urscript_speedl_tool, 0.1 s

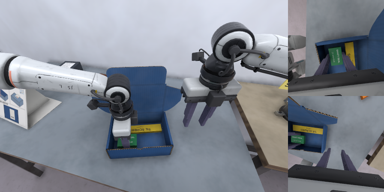R 170 338 246, 1 100 1, 100 -1 6, 45. L -66 450 239, 0 100 0, -6 0 100, 49. Base. Head 0 42. Camera 1291, 0 67 74, 100 0 0

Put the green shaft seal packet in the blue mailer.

speedl(in_tool([0.000, 0.000, 0.000, 0.00, 0.00, 0.00]), a=5) # right
rq_move(166) # right
speedl(in_tool([0.006, -0.002, 0.071, 0.00, 0.00, 0.00]), a=5) # left
rq_move(175) # left
set_base([0.000, 0.000, 0.00])
set_head([0.00, 0.00])
